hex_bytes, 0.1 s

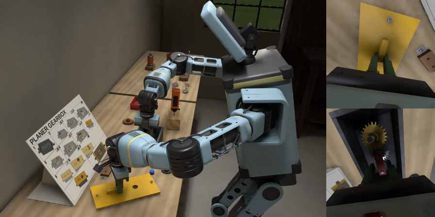R -49 742 1197, -1 100 0, 98 1 -18, 33. L -139 790 893, 0 100 0, -39 0 92, 16. Base. Camera 815, 2 44 90, 100 -4 0

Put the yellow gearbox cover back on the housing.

7FF8017F3800800800B2E800800800800800800FFF800800800
